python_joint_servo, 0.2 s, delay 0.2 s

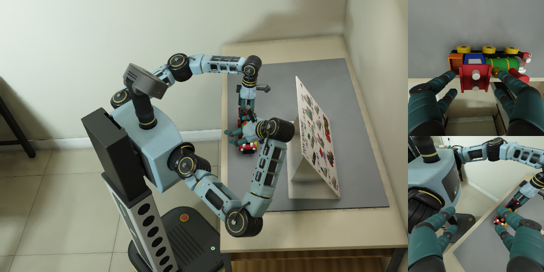R joints 123 98 -79 116 -20 99 -137, 261 -267 1125, -7 83 -55, 100 8 0, 70, tips 19 -43 131, 19 43 131, -19 43 131, -19 -43 131. L joints 103 -3 -92 55 -70 103 -69, 480 -37 917, -19 6 -98, -61 -79 7, 70, tips 19 44 131, 19 -43 131, -19 -43 131, -19 43 131. Torso joints 558. Base. Camera -373 -1099 2213, 35 59 -72, 78 -61 -13
right.servo_j([2.148, 1.719, -1.384, 2.020, -0.343, 1.734, -2.387])
right.gripper.move(0.070)
right.move_thumb(0.019, -0.043, 0.131)
right.move_index(0.019, 0.043, 0.131)
right.move_middle(-0.019, 0.043, 0.131)
right.move_ring(-0.019, -0.043, 0.131)
left.servo_j([1.789, -0.051, -1.614, 0.956, -1.227, 1.799, -1.206])
left.gripper.move(0.070)
left.move_thumb(0.019, 0.044, 0.131)
left.move_index(0.019, -0.043, 0.131)
left.move_middle(-0.019, -0.043, 0.131)
left.move_ring(-0.019, 0.043, 0.131)
torso.move(0.558)
base.move(0.000, 0.000, 0.000)

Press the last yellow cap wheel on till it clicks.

right.servo_j([2.149, 1.717, -1.382, 2.018, -0.343, 1.735, -2.385])
left.servo_j([1.908, 0.118, -1.584, 1.191, -1.119, 1.854, -1.114])
left.gripper.move(0.084)
left.move_thumb(0.019, 0.050, 0.131)
left.move_index(0.019, -0.050, 0.130)
left.move_middle(-0.019, -0.050, 0.131)
left.move_ring(-0.019, 0.050, 0.131)
torso.move(0.557)
